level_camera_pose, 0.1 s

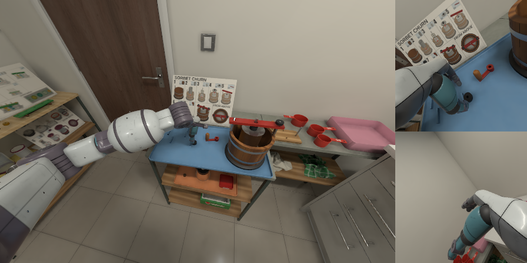R 670 115 125, -13 19 97, 94 -30 18, 119, tips 21 -14 152, 30 130 154, 6 130 155. L -20 520 523, 0 100 1, -21 1 -98, 31, tips 21 -23 153, 22 -93 155, 9 -55 92. Base. Head 10 43. Camera 588, 0 68 73, 100 0 0
R668529281487519597594470518119t500500500i500500500m500500500 L495630381500600501479501402031t500500500i500500500m500500500 B500500500 E500500

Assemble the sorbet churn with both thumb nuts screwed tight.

L495630381499600500480500402031i499500500
